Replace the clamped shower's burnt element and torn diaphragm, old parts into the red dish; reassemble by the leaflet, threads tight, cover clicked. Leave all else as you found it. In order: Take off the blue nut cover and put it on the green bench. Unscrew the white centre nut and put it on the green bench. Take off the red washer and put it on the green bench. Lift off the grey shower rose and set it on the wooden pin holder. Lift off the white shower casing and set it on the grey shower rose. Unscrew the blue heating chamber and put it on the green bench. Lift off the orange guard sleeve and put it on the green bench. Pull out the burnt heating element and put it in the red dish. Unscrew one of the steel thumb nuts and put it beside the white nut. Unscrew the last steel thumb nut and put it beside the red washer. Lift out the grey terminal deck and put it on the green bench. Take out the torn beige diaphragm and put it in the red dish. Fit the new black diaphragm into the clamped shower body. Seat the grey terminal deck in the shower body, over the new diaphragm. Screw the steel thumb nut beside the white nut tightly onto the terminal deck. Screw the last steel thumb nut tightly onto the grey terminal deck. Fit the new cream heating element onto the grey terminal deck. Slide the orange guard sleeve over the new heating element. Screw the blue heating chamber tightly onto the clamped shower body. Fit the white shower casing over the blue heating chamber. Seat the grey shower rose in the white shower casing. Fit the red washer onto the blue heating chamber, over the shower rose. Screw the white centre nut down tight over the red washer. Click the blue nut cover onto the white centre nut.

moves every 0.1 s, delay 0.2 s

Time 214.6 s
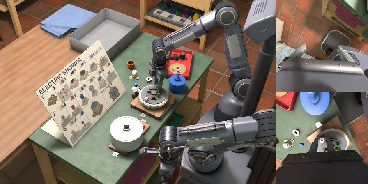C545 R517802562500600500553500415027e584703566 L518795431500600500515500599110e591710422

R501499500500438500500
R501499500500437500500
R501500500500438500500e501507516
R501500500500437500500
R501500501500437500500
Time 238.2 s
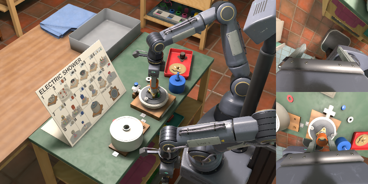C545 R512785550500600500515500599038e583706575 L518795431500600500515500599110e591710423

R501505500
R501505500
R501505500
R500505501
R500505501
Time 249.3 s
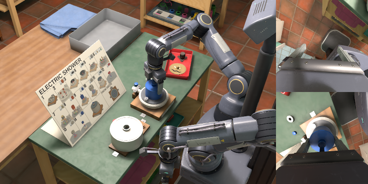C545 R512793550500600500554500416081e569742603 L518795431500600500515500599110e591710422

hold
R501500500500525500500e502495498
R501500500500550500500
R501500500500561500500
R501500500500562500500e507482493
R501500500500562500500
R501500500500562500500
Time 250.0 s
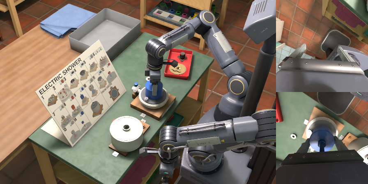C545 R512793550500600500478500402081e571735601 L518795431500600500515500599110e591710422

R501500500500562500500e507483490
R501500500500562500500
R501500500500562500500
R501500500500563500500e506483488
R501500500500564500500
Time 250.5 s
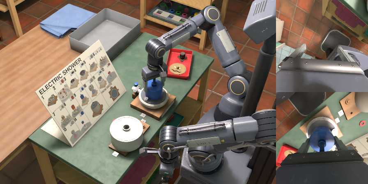C545 R512793550500600500403500476081e575725595 L518795431500600500515500599110e591710423

R501500500500562500500
R501500500500562500500e505486488
R501500500500563500500
R501500500500562500500
R501500500500562500500
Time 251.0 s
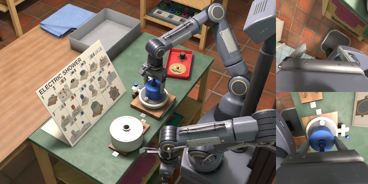C545 R512793550500600500437500578081e578717589 L518795431500600500515500599110e591710423

R501500500500563500500e504489487
R501500500500563500500
R501500500500563500500
R501500500500562500500
R501500500500563500500e503492487
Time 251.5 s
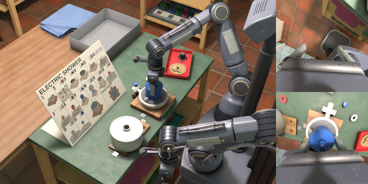C545 R512793550500600500542500591081e580711581 L518795431500600500515500599110e591710423

R501500500500562500500
R501500500500563500500
R501500500500563500500
R501500500500561500500e502494488
R501500500500563500500
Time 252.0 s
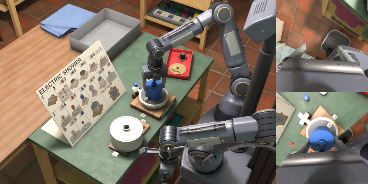C545 R512794550500600500600500502081e581707573 L518795431500600500515500599110e591710423

R501500500500562500500
R501500500500558500510
R501500500500537500500
R501500500500514500500
hold
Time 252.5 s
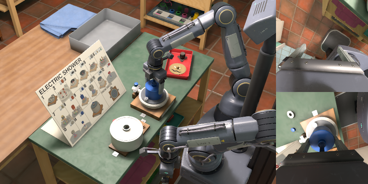C545 R512794550500600500556500417088e582704567 L518795431500600500515500599110e592710422

hold
hold
R501499500500475500500e499503509
R501499500500450500500
R501500500500438500500
R501500500500439500500
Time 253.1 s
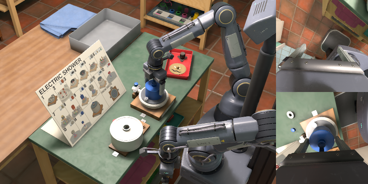C545 R512794550500600500579500439091e581705570 L518795431500600500515500599110e591710422

R501500500500438500500
R500499500500437500500e497508516
R500499500500437500500
R501500500500438500500
R501500500500438500500
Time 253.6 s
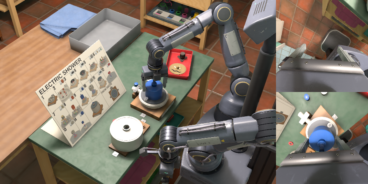C545 R512794550500600500590500544091e580709577 L518795431500600500515500599110e591709422

R501500500500438500500e497511515
R501499500500437500500
R501499500500437500500
R501499500500438500500
R501500500500438500500e494514516
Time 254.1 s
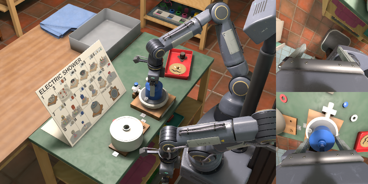C545 R512794550500600500498500600091e579713584 L518795431500600500515500599110e591710422

R501500500500439500500
R500500500500438500500
R501500500501437500500
R501500500501438500500e494517514
R501500500500438500500
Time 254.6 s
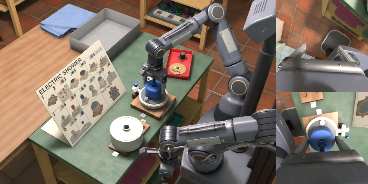C545 R512794550500600500409500542091e577720591 L518795431500600500515500599110e591710423

R500499500500438500500
R501499500500437500500e493517512
R501500500500437500500
R501500500500438500500
R501500500500439500500e492519510
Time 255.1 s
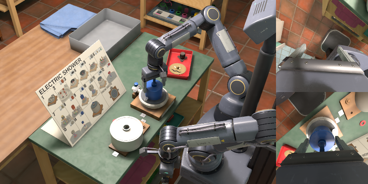C545 R512794550500600500416500445091e574728597 L518795431500600500515500599110e591710422

R501499500500438500500
R501500500500437500500e492521509
R501499499500437500500
R501500500500443500460
R501499500500463500460e495512504
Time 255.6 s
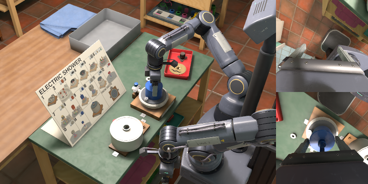C545 R512794550500600500523500403091e569740603 L518795431500600500515500599110e591710422

R501500500500486500460
R501500500500497500460
R500500500500500500490
R500500500500501500490
R500500500500501500490
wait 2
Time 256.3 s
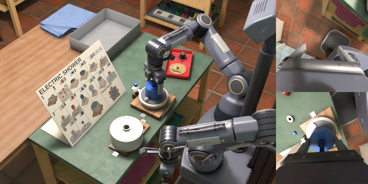C545 R512794550500600500554500416081e568743604 L518795431500600500515500599110e591710423

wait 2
R501500500500524500504
R501500500500549500500
R500500500500560500500e507483494
R500500500500561500500
R500500500500560500500
R500500500500562500500e507482491
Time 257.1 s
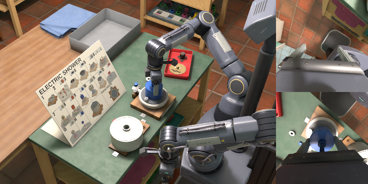C545 R512794550500600500501500400081e570737602 L518795431500600500515500599110e591710423

R500500500500561500500
R501500500500561500500
R501500501500561500500e507483489
R501500501500561500500
R501500501500562500500
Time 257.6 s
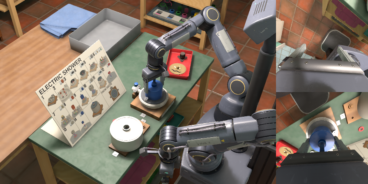C545 R512794550500600500407500463081e575726596 L518795431500600500515500599110e591710423

R501500501500562500500e505485488
R501500501500561500500
R501500501500562500500
R501500501500562500500
R502500500500562500500e504488487
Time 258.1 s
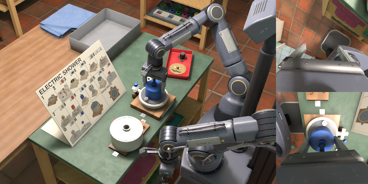C545 R512794550500600500425500566081e577718589 L518795431500600500515500599110e591710423

R502500500500562500500
R502500500500562500500
R502500500500560500500
R502500500500560500500e503491487
R502500500500562500500
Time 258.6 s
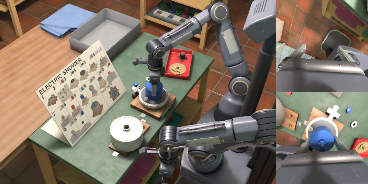C545 R512794550500600500514500599081e579713583 L518795431500600500515500599110e591709422

R502500500500562500500
R502500499500560500500
R502500499500561500500e502494488
R501500499500561500500
R501500499500561500500
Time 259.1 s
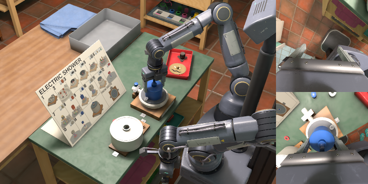C545 R512794550500600500598500522081e581707574 L518795431500600500515500599110e591710423

R501500499500561500500
R501500499500559500500
R501500499500546500500
R501500499500531500500
R501500500500520500500
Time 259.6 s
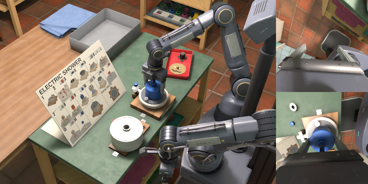C545 R512794550500600500566500425081e581704567 L518795431500600500515500599110e591710423

R501500500500514500500
R501500500500508500500
hold
hold
R501500500500503500511
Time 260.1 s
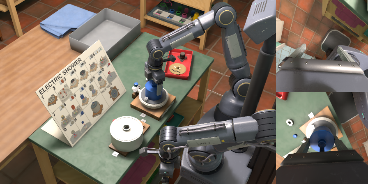C545 R512794550500600500546500411081e582704566 L518795431500600500515500599110e591710422

hold
hold
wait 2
R500499500
R500497500500500501500
R501489500500495501500e504499504
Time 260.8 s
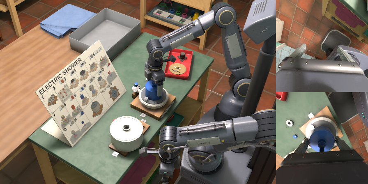C545 R512794550501600500543500410092e582704566 L518795431500600500515500599110e591710422

R501479500500490500500e507498505
R501472500500485500500
R500467499500481500494
R497460494500473500500
R493456486500465500500
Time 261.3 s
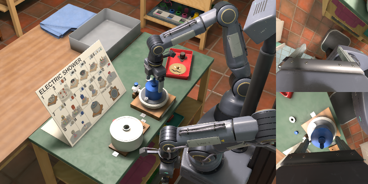C545 R512787550500600500554500416092e584703567 L518795431500600500515500599110e591710423

R485461471500456500500
R478475458500451500500
R473490450500447500494
R471501447500445500500e455519484
R472511448500445500494e454523481
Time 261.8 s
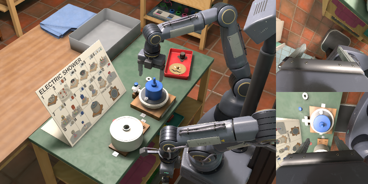C545 R504767537500600500598500478081e575705563 L518795431500600500515500599110e591710422

R472517449500445500500e456526477
R473522448500446500494e457528473
R473526449500449501500e460530470
R476529455500455501494
R479531460500461501500
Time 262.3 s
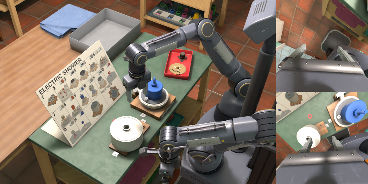C545 R489775509501600500573499569068e552719551 L518795431500600500515500599110e591709423

R486528472499473500494
R492524484499483500500
R497513495500493501494
hold
hold
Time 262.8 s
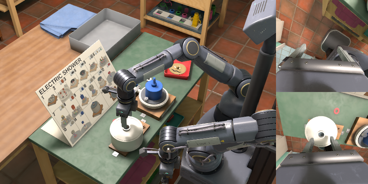C545 R480789494501600500528500596051e543730541 L518795431500600500515500599110e591710423

hold
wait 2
R501506501
R501513501
R501517501
R501516500
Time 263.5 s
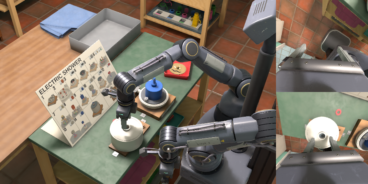C545 R480792494500600500528500596050e542730541 L518795431500600500515500599110e591710423

R501513500
R501509500
R501504500
hold
hold
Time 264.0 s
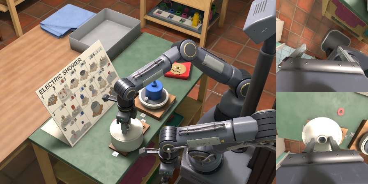C545 R480799494500600501528500596050e541732542 L518795431500600500515500599110e591710423

R501499500499500500460
R501499500499500500460
R501499501500500500460
R502499501500500500460
R501499500500500500466
R501499500
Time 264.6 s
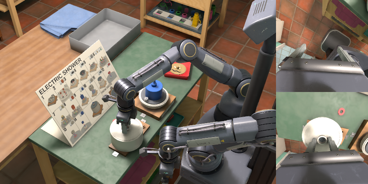C545 R480799494500600500528500596034e541732542 L518795431500600500515500599110e591710423

hold
hold
hold
hold
R501488501
R501477501
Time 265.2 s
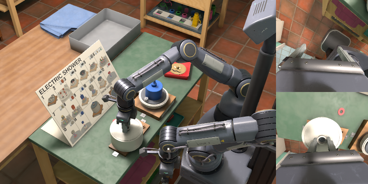C545 R480799494500600500528500596033e541732542 L518795431500600500515500599110e591710423

R502468500500499501500e504494498
R503464502500497500500
R508457513500491500500
R514450524500484500500
R519450534500478500500
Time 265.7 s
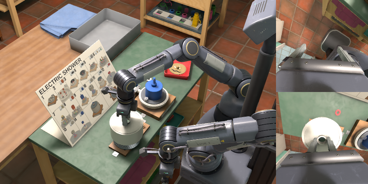C545 R480785495500600500525500597033e543730542 L518795431500600500515500599110e592710422

R523452539500474500500
R525455544500471500500
R526457546500469500500
R527461547500469500500e526487534
R528463549501469500500e527489534
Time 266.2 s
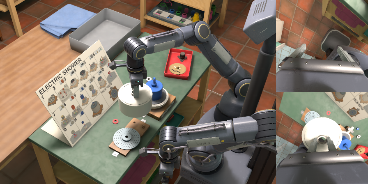C545 R491761514500600500480500598033e554718554 L518795431500600500515500599110e591710422

R529467552501469500500
R530472553500471500500
R529484550500475499500
R526497545500480500500
R518514530501485500500
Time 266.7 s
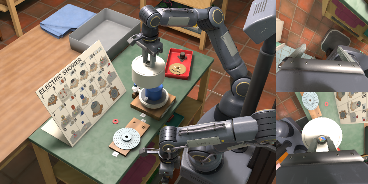C545 R507744542500600500430500571033e574711575 L518795431500600500515500599110e591710422

R509526515501491500500
R503533505500495499500e505506513
R501534501e502507512
R501535500500500500500e501506510
R501534500
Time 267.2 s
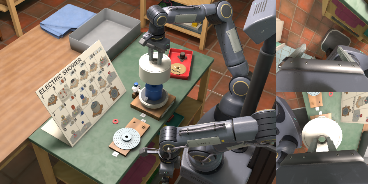C545 R512757551500600500420500559033e581712583 L518795431500600500515500599110e591710422

R501534500
R500533500
R501532499
R501528500
R501524500
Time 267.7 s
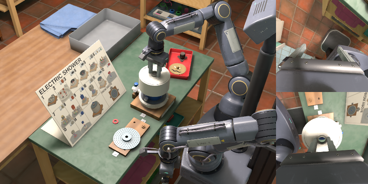C545 R512775550500600500420500560033e581715587 L518795431500600500515500599110e591710422

R501520500
R501512500
hold
hold
hold
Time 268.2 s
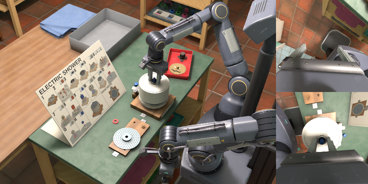C545 R512784550500600500420500560033e580716588 L518795431500600500515500599110e591710422

hold
R501500499
R500501499
R500503499
R501504500
R501505500
R501505500
R501505500
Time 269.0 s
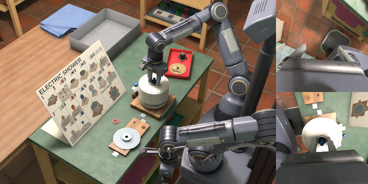C545 R512785550500600500420500560033e579717588 L518795431500600500515500599110e591710422

R501503500
R501501500
hold
hold
R501500500500500500511
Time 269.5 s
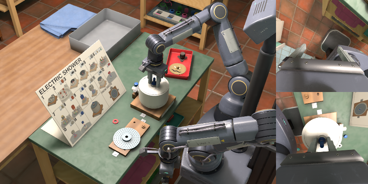C545 R512788550500600500420500560033e579717589 L518795431500600500515500599110e591710422

hold
hold
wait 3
R501493500e501501502
R501483500
R498474495500502501513
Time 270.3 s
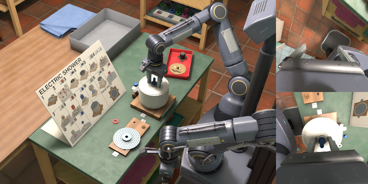C545 R512788550500600500420500560044e579717589 L518795431500600500515500599110e591710422

R493469485500504500500
R486474472500507500500
R478488458500509500500
R473502449500511500500
R470512445500513500500e455513465
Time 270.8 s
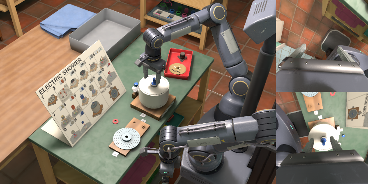C545 R507775542500600500424500565057e576715584 L518795431500600500515500599110e591710422

R471519446500514500500e457516464
R472524448500514501500e461518462
R473528449500514501500
R474532451500513501500
R476535455499512501500
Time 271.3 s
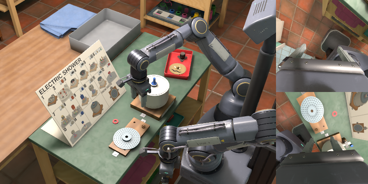C545 R490785512501600501444500583057e551724562 L518795431500600500515500599110e591710423

R478539460499511501500
R483538470499509501500
R491533482500506501500
R496522493
R499510499
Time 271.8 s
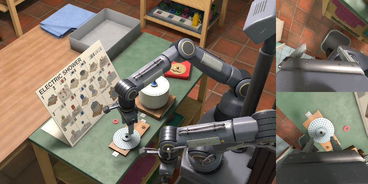C545 R480804494500600500459500591057e539735545 L518795431500600500515500599110e592710422

hold
hold
hold
hold
R501506501
R501513501e496508503
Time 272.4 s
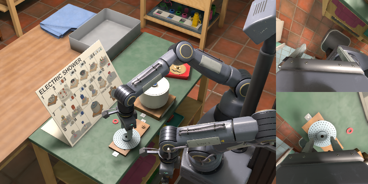C545 R480807494500600500459500591057e539736545 L518795431500600500515500599110e592710422

R501516501
R501515500
R501513500
R501510500
hold
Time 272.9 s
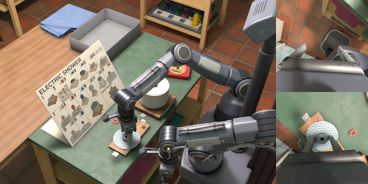C545 R480814494500600500459500591057e537740545 L518795431500600500515500599110e592710422

R501501501
hold
R501499500499500500460
R501499500500500500460
R501499500500500500460
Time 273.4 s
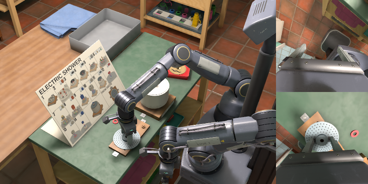C545 R480816494500600500459500591057e537740546 L518795431500600500515500599110e592710422

hold
R501499500500500500460
R501499501500500500490
R501499500500500500490
R501499500500500500490
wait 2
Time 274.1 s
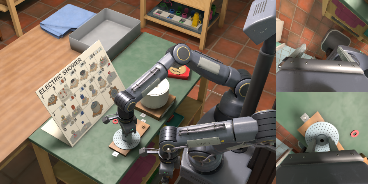C545 R480816494500600500459500591041e537740545 L518795431500600500515500599110e592710422

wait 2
R502488503
R504475506
R510461516500501500500
R516455527
R521452536e524471534
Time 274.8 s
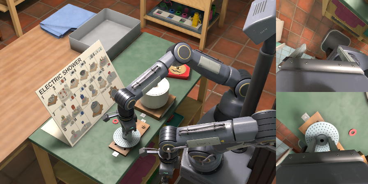C545 R481809495500600500459500591041e539736548 L518795431500600500515500599110e592710422

R523455540
R524457543500501500500
R526460544
R527462545500501500500
R527464547
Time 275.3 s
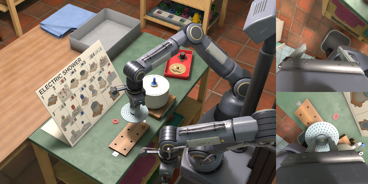C545 R491786515499600500461500592041e555721565 L518795431500600500515500599110e591709422

R528466549500501499500e539484528
R528470548e539487526
R527477547e539489522
R524486542e535491517
R517501530e524496513
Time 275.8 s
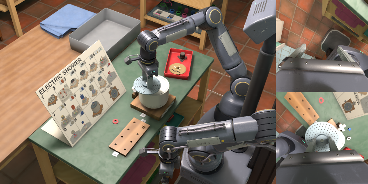C545 R506769539500600499462500593041e576712579 L518795431500600500515500599110e591710422

R510514517500501500500
R504520506
R501518502
R501510500
R501504500
